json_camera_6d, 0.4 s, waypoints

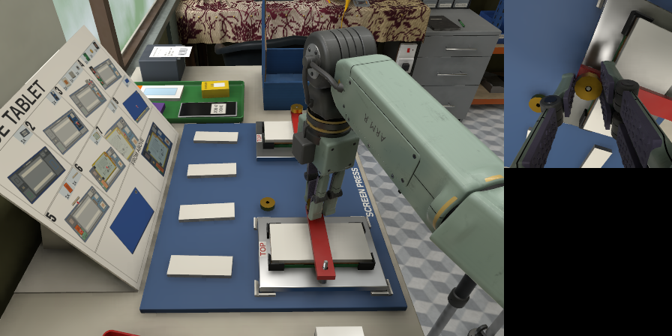R 107 53 614, 0 77 64, 37 60 -71, 25. Camera 1333, -1 -77 -64
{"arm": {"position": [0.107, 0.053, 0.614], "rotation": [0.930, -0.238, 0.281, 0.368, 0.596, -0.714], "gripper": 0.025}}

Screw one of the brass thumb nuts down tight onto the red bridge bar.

{"arm": {"position": [0.108, 0.055, 0.612], "rotation": [0.818, 0.365, -0.446, -0.576, 0.525, -0.627], "gripper": 0.019}}
